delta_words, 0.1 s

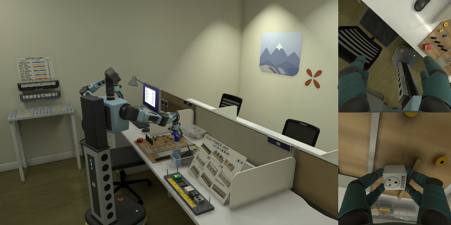R 56 881 2180, 10 99 9, -66 0 75, 38, tips 19 -27 130, 19 28 131, -19 28 131, -19 -27 131. L -500 546 2280, 0 100 0, 91 0 -42, 112, tips 19 66 131, 19 -66 131, -19 -66 131, -19 66 131. Base. Camera 1672, -1 28 96, 100 2 0

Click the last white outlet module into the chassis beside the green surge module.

R up 32 near 4 cw 1 close 15t500528489i500457477m500457477r500541478 L right 0 B500500500
